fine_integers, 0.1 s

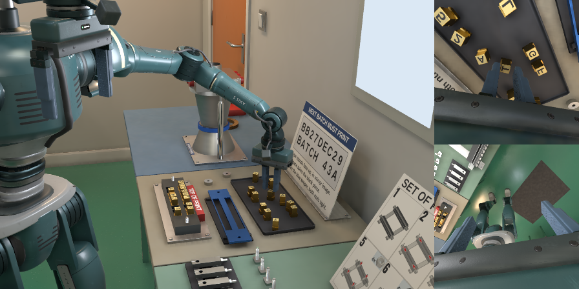R 370 -191 520, 0 0 -100, 0 -100 0, 110. L 393 553 51, 0 -1 -100, -100 7 0, 23. Base. Camera 887 -752 749, -42 82 -38, 89 46 0
36996,-19138,52004,-31413,-5,-8,11000,39337,55347,5062,21427,-22891,17,2300,0,0,0

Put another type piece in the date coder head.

36960,-19162,52007,-31412,-3,-7,11000,39571,55489,4971,21398,-23006,-19,2300,-7,3,1
